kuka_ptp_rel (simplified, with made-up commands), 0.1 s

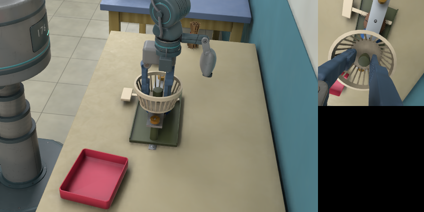R joints 25 55 88 1 38 63, 592 -256 120, 0 1 -100, 100 3 0, 39. Torso joints 256. Camera 656 -1173 771, -7 80 -60, 99 12 5

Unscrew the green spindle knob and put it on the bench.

PTP_REL {A1 0.25, A2 -0.05, A3 0.03, A4 -0.31, A5 -0.02, A6 12.77}
